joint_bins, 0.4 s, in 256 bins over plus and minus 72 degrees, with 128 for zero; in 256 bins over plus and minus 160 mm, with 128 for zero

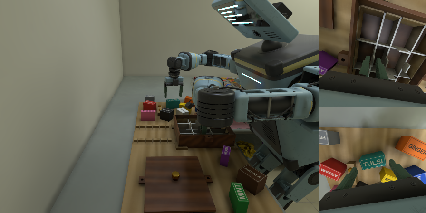R joints 105 78 -82 113 88 -90 -68, 422 -416 97, 0 0 -100, -97 -24 0, 92. L joints 113 10 -98 118 85 -83 109, 320 -17 66, 0 0 -100, 0 -100 0, 18. Torso joints 435. Base. Camera 558 754 511, -4 -92 -39, -100 4 2

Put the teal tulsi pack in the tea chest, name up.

125 128 127 128 126 131 129 213 131 128 132 128 132 125 128 42 128 128 128 128
